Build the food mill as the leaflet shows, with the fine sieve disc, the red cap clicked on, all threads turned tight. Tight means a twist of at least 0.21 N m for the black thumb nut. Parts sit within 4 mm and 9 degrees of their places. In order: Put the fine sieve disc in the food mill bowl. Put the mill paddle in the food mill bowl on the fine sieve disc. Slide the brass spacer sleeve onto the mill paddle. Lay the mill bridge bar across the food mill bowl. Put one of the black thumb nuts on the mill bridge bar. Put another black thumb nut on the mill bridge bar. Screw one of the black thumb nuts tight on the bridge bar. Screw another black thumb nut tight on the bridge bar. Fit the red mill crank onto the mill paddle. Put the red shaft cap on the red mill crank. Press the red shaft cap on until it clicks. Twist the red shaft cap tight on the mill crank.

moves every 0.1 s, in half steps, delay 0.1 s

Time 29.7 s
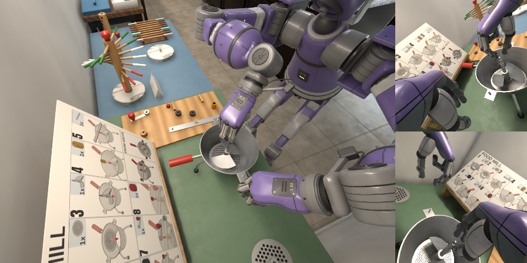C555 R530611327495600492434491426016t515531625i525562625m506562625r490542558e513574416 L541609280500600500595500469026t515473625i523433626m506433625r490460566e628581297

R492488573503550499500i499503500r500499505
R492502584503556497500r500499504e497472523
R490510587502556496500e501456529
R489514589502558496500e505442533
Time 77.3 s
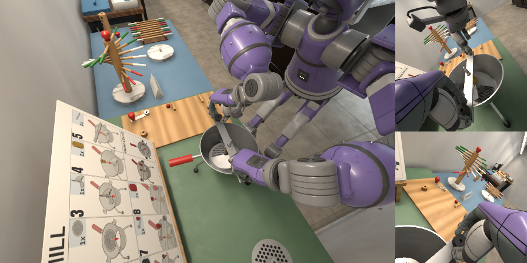C555 R522621350500600500432500573023t515527624i524565626m506566625r490543556e526557402 L538621299499600500569500427023t516474625i524436625m506435625r490457556e621585299

R500500500500414500500t500498500i500503500m500503500e480472546 L503500499501414498500t500501500i500497500m500497500
R502498501500402500500t500497500 L504500502500402500500t500503500i500497500m500496500
R501498503500404500500 L501500503499404502500
R499500502500406500500t500499500i500502500m500501500r500499503 L499500502499404502500r500502504
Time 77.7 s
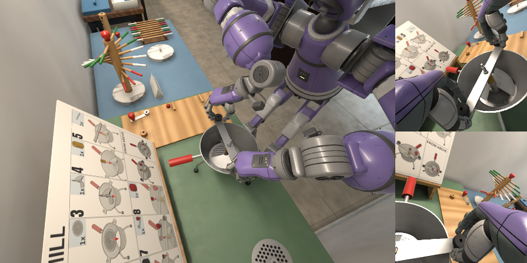C555 R523621350500600500402500521028t515525624i524568626m506568625r490543556e523553411 L538621299501600500598499479029t515476625i524432625m506431625r490457556e632583296

R498500499500406500500i500502500m500501500r500499505 L499500502502406501500t500500499i500499500r500503506
R500500500500404500500r500498506e466504583 L500500500502404501500i500499500r500503507
R500500500498400499500r500499505 L498500499500398500500r500501506
R499500502498398499500r500499504 L498500499500394500500
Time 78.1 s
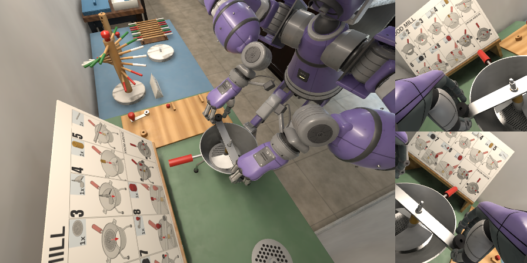C555 R523621350500600501414500450030t515524624i524569626m506569625r490541562e515553427 L538621299500600500587500549031t516476624i524431625m506430625r490460563e635579296

R497500501500400500500r500500503 L498498499500398500500r500499502
R497500501500404500500 L498500499500404500500e423486521
R498500499501410498500r500500501 L501500498501408498500r500500501
R498500499499418497500 L500500500499414497500
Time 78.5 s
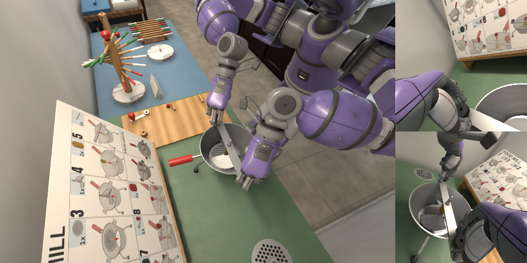C555 R523621351499600501471500404030t515524624i524570626m506569625r490540566e509559444 L538621299499600500530500595031t516476624i524431625m506430625r490460565e621577300

R498500499498438499500 L500502500499436497500e441488525
R496500498498472499500 L499502502501470498500
hold
L502500501
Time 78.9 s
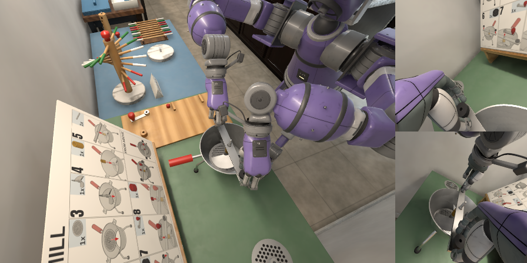C555 R522621350500600499507499400030t515524624i524570626m506570625r490540566e507565448 L538621299499600500493500600031t516476624i524431625m506430625r490460566e609575304

R500500500
hold
Rt500502500i500496500m500497500 Lt499498500i500503500m500503500
Rt500505500i500494500m500495500 Lt499496500i500505500m500505500
Ri500494500m500495500 Li500505500m500505500e501490503
